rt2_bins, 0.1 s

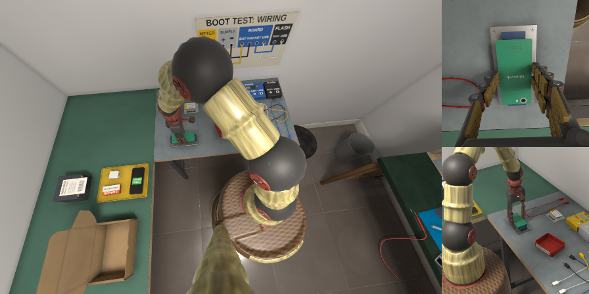R 482 286 47, -1 0 -100, -99 13 1, 59. Camera 34 181 878, 37 -10 -92, -24 -97 0

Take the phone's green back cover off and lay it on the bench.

0 128 128 130 128 128 128 166
